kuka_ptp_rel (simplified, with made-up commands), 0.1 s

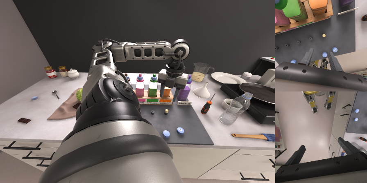R joints 136 26 -96 97 -47 100 -107, 340 -72 381, 0 0 -100, 0 100 0, 110. L joints 47 95 -37 126 -81 96 77, 300 377 173, 0 0 -100, 69 -73 0, 50. Torso joints 475. Base. Head 74 37. Camera 64 84 463, 22 77 -60, 96 -28 0

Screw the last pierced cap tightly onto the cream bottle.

L: PTP_REL {A1 -0.19, A2 -5.67, A3 -0.58, A4 0.58, A5 -3.50, A6 2.17, A7 8.07}
